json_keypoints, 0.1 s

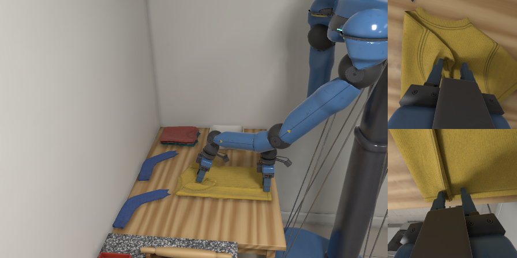R 285 2 23, 0 11 -99, 0 -99 -11, 40. L 595 -45 28, 34 3 -94, 1 -100 -3, 44. Base. Camera 443 1123 937, 13 -87 -48, -99 -12 -5
{"right": {"points": [285.6, -10.8, 142.0, 285.2, 32.2, 26.1, 284.9, -27.4, 19.5]}, "left": {"points": [553.3, -49.1, 140.2, 595.0, -77.5, 26.6, 594.4, -13.3, 28.5]}, "base": [0.0, 0.0, 0.000]}

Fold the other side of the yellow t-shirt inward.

{"right": {"points": [285.7, -26.8, 141.8, 285.3, 16.1, 25.8, 285.1, -43.4, 19.2]}, "left": {"points": [552.3, -59.1, 139.1, 595.9, -87.5, 26.2, 595.3, -23.3, 28.1]}, "base": [-0.1, -0.1, 0.000]}
